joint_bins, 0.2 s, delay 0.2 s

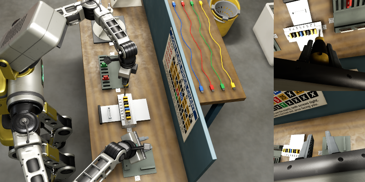R joints 82 82 -89 122 -112 38 -137, 483 -277 1018, 68 33 -65, 21 -94 -26, 30. L joints 94 21 -89 91 -86 93 -134, 450 46 1015, 0 0 -100, 41 91 0, 33. Torso joints 435. Base. Camera 269 -711 2166, 16 51 -85, 98 -18 8

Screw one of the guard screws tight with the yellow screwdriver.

128 128 128 128 128 128 128 70 128 129 128 129 128 128 127 0 128 128 128 128
